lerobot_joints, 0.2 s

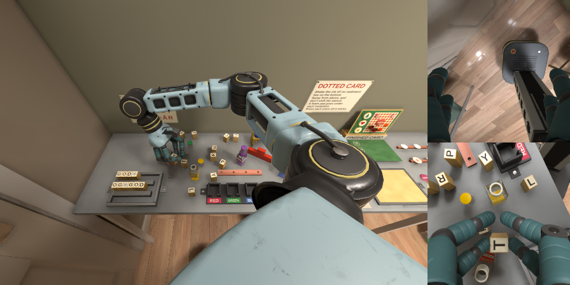R joints 81 38 -89 87 95 -106 -60, 436 -202 117, -38 -14 -91, -35 94 0, 4, tips 19 -11 129, 19 9 128, -19 18 130, -19 -17 131. L joints 148 81 -117 141 119 -103 151, 282 259 297, 0 0 -100, 0 -100 0, 112, tips 19 66 131, 19 -66 131, -19 -66 131, -19 66 131. Torso joints 700. Base. Head -46 50. Camera 107 -54 596, 45 -46 -77, -71 -70 0
{"right_j1.pos": 80.5, "right_j2.pos": 37.9, "right_j3.pos": -89.0, "right_j4.pos": 87.0, "right_j5.pos": 94.5, "right_j6.pos": -105.9, "right_j7.pos": -59.8, "right_grip.pos": 4, "right_thumb_x.pos": 18.7, "right_thumb_y.pos": -11.4, "right_thumb_z.pos": 128.8, "right_index_x.pos": 18.6, "right_index_y.pos": 9.2, "right_index_z.pos": 128.2, "right_middle_x.pos": -18.6, "right_middle_y.pos": 18.3, "right_middle_z.pos": 130.3, "right_ring_x.pos": -18.6, "right_ring_y.pos": -17.3, "right_ring_z.pos": 130.6, "left_j1.pos": 148.4, "left_j2.pos": 81.3, "left_j3.pos": -117.2, "left_j4.pos": 141.2, "left_j5.pos": 119.3, "left_j6.pos": -102.7, "left_j7.pos": 151.1, "left_grip.pos": 100, "left_thumb_x.pos": 18.6, "left_thumb_y.pos": 66.1, "left_thumb_z.pos": 131.1, "left_index_x.pos": 18.6, "left_index_y.pos": -66.1, "left_index_z.pos": 131.0, "left_middle_x.pos": -18.6, "left_middle_y.pos": -66.1, "left_middle_z.pos": 131.0, "left_ring_x.pos": -18.6, "left_ring_y.pos": 66.1, "left_ring_z.pos": 131.0, "t1.pos": 700.1, "forward.pos": 0.0, "left.pos": 0.0, "turn_left.pos": 0.0, "pan.pos": -45.5, "tilt.pos": 50.0}

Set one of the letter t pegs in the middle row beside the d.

{"right_j1.pos": 82.0, "right_j2.pos": 23.7, "right_j3.pos": -93.1, "right_j4.pos": 81.6, "right_j5.pos": 92.6, "right_j6.pos": -104.2, "right_j7.pos": -67.1, "right_grip.pos": 4, "right_thumb_x.pos": 18.7, "right_thumb_y.pos": -11.2, "right_thumb_z.pos": 128.7, "right_index_x.pos": 18.6, "right_index_y.pos": 8.8, "right_index_z.pos": 128.0, "right_middle_x.pos": -18.6, "right_middle_y.pos": 10.4, "right_middle_z.pos": 127.9, "right_ring_x.pos": -18.6, "right_ring_y.pos": -8.4, "right_ring_z.pos": 127.6, "left_j1.pos": 148.4, "left_j2.pos": 81.4, "left_j3.pos": -117.1, "left_j4.pos": 141.1, "left_j5.pos": 119.4, "left_j6.pos": -102.8, "left_j7.pos": 151.1, "left_grip.pos": 100, "left_thumb_x.pos": 18.6, "left_thumb_y.pos": 66.1, "left_thumb_z.pos": 131.1, "left_index_x.pos": 18.6, "left_index_y.pos": -66.1, "left_index_z.pos": 131.0, "left_middle_x.pos": -18.6, "left_middle_y.pos": -66.1, "left_middle_z.pos": 131.0, "left_ring_x.pos": -18.6, "left_ring_y.pos": 66.1, "left_ring_z.pos": 131.0, "t1.pos": 699.4, "forward.pos": -0.1, "left.pos": 0.0, "turn_left.pos": 0.0, "pan.pos": -45.5, "tilt.pos": 50.0}
